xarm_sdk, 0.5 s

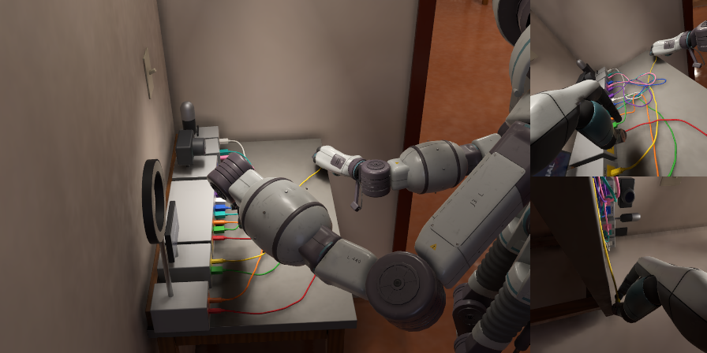R 516 -344 18, 22 -85 -48, 88 -3 47, 0, tips 21 45 153, 24 72 154, 9 54 80. L 668 112 130, 2 -8 -100, -35 93 -9, 7, tips 21 -39 153, 24 -78 155, 9 -55 93. Base. Camera 327 1274 1084, 19 -80 -57, -98 -21 -4
right.set_servo_cartesian([515.7, -344.1, 18.3, 135.9, 47.7, 52.1])
right.set_gripper_position(0)
right.move_thumb(21.2, 45.3, 152.7)
right.move_index(24.1, 72.4, 154.1)
right.move_middle(8.5, 54.3, 80.3)
left.set_servo_cartesian([667.8, 112.4, 129.6, -175.1, -0.4, -159.5])
left.set_gripper_position(51)
left.move_thumb(21.0, -38.6, 153.2)
left.move_index(23.7, -77.6, 154.9)
left.move_middle(8.9, -54.6, 92.6)
base.move(0.0, 0.0, 0.0)

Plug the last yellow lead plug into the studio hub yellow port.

right.set_servo_cartesian([515.4, -337.9, 39.3, 143.0, 49.4, 60.1])
right.set_gripper_position(4)
right.move_thumb(22.4, 55.4, 149.8)
right.move_index(25.1, 64.2, 151.3)
right.move_middle(8.5, 54.7, 79.3)
left.move_thumb(21.1, -38.9, 153.1)
left.move_index(23.3, -77.7, 154.9)
left.move_middle(8.9, -54.5, 92.7)
